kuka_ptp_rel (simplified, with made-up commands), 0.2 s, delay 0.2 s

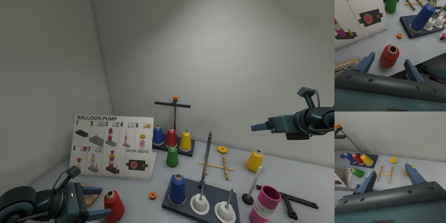R joints 15 74 10 123 -118 74 30, 485 -401 316, 79 0 -61, -1 -100 0, 80. L joints 59 77 -83 127 -104 30 -6, 409 187 106, 41 -59 -69, -82 -58 1, 82. Torso joints 397. Base. Head -5 24. Camera 121 -8 559, 91 -8 -41, -9 -100 0

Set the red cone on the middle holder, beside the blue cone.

R: PTP_REL {A1 0.07, A2 0.03, A3 -0.07, A4 0.00, A5 0.01, A6 0.00, A7 0.03}
L: PTP_REL {A1 0.99, A2 -2.15, A3 -2.12, A4 -1.53, A5 -2.28, A6 -0.77, A7 2.01}
